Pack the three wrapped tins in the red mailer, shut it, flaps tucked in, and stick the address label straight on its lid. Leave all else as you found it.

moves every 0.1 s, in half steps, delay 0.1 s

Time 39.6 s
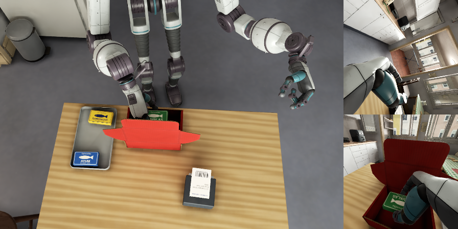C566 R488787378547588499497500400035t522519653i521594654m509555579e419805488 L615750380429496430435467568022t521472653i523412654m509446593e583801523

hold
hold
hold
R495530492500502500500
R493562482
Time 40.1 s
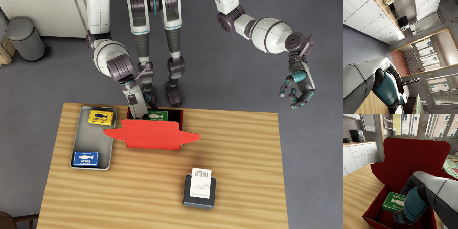C566 R489787378547588499497500400035t522519653i521594654m509555579e419805489 L615750380429496430435467568022t521472653i523412654m509446593e583800523

R493586484
R497586492e474502536
R500586500e470500536
R500578500
R500558500
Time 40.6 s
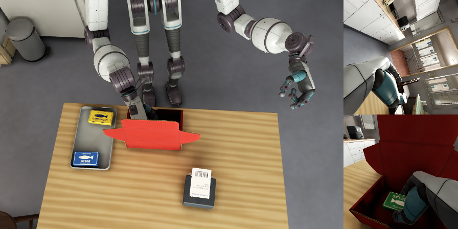C566 R487807376547588499497500400035t522519653i521594654m509555579e414805496 L615750380429496430435467568022t521472653i523412654m509446593e583801523

R500540500
R500518500
hold
hold
Rt500511499i501489499
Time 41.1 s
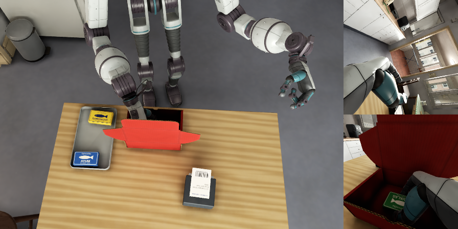C566 R487816376547588498496500400035t522519653i521594654m509555579e414805500 L615750380429496430435467568022t521472653i523412654m509446593e583800522

R500492500t500504500i500496500
R500466502t500499500i500501500
R500438502
R498416502t500499500
R496408502i500501500
R488418503500502498500t500496500i500505500m500499506
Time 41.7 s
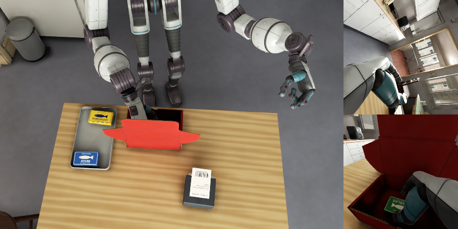C566 R487805376547588498496500400037t522518653i521596655m509555579e414805496 L615750380429495430435467568022t521472653i523412654m509446593e583800522

R474438508502502496500t500493500i500509500m500498509
R445458516502502494500t500493500i500508500m500499510
R415470522499504492500i500505500m500500507
R398484525499504492500m500501505
R392492526499504492500
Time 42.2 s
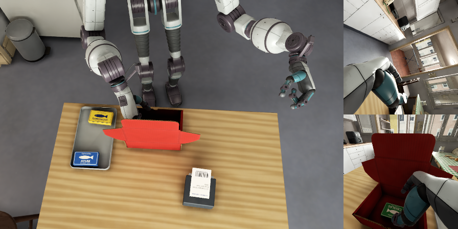C566 R477790379550586497494500400048t522511653i521605655m509554590e409804495 L615750380429495430435467568022t521472653i523412654m509446593e583800523

R394502526502502494500
R394510526502502494500
R396516525500502494500
R396522525500502494500
R396530525500502494500e459480571
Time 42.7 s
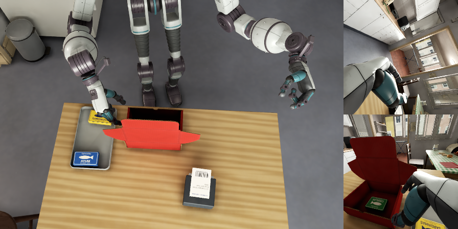C566 R450790385556583495491500400049t522510653i521605655m509554592e392799511 L615750380429495430435467568022t521472653i523412654m509446593e583800523

R399534523500504494500
R413542520499504492500
R431544515500502494500
R461548509500502496500
R484542503500502498500
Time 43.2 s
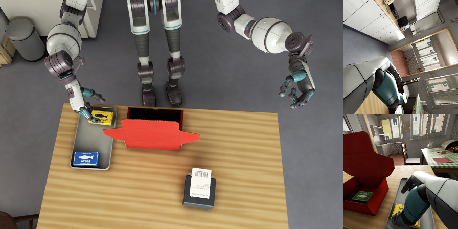C566 R427799391560579493489500401049t522510653i521605655m509554592e384795528 L615750380429496430435467568022t521472653i523412654m509446593e583801522

R500530500
R502510500
hold
hold
R500518504t500502500i500499500
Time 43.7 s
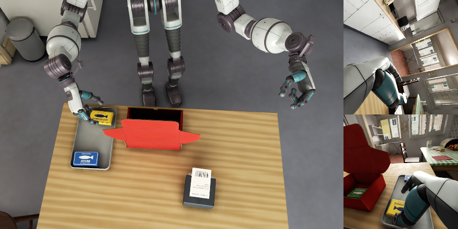C566 R425805391561579493488500401049t522510653i521605655m509554592e385795531 L615750380429496430435467568022t521472653i523412654m509446593e583801522

R498534506t500506500i501495500m500500499
R498540506t500502500i500499500m500500501
R500530500t500504500i500497500m500500501
R499518492t500499500i500501500
R497508484e505504484
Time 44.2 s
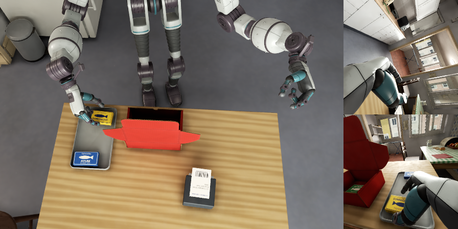C566 R425811392561579493488500401044t521514653i521603655m509554593e386795533 L615750380429496430435467568022t521472653i523412654m509446593e583801522

R496502478i500501500e504504478
R499502480
R499504488500500500500
R500510498
R500512504
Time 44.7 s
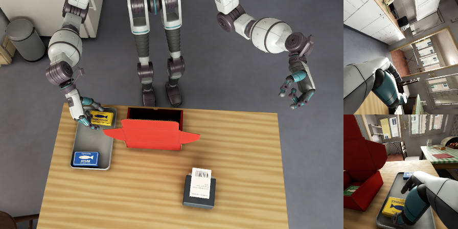C566 R424813388561579493488500401046t522512653i522603655m509554593e387796529 L615750380429496430435467568022t521472653i523412654m509446593e583800523

R502514504t498501500
R502512502
hold
Rt499501500
Rt500501500
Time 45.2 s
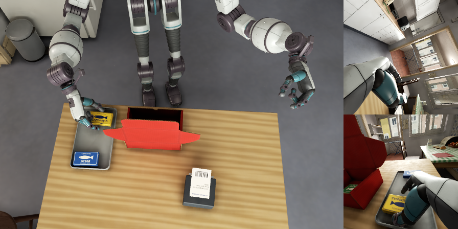C566 R424815389561579493488500401046t521512653i522603655m509554593e387796531 L615750380429496430435467568022t521472653i523412654m509446593e583800523

Rt500502500i500498500
Rt501505500i500495500
Rt501508500i500492500
Rt501500500i500494500
Rt500502500i500499500m500500499
Rt500506499i501496499m500500496
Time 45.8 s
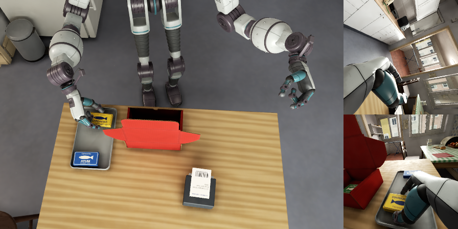C566 R424815389561579493488500401038t522517653i521596655m509554593e387796531 L615750380429496430435467568022t521472653i523412654m509446593e583800523

Rt501516498i502487498
Rm500500496
R500494500t501514499i501486499m500500496
R500464500m500500496
R502430500500498498500i501486498m500500496
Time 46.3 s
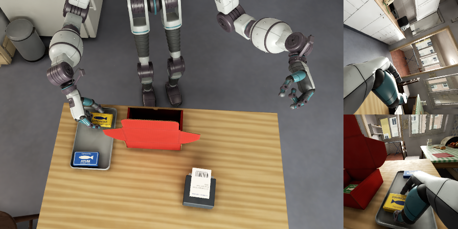C566 R424814389561579493488500401034t521520653i522595655m509555587e387796531 L615750380429496430435467568022t521472653i523412654m509446593e583800523

R522408496499496492500m500500496
R548406493501496488500e499506456
R575418487501496490500t502515498m500500496e516514447
R595434481500496494500e530520440
R609450478500496496500e540520437
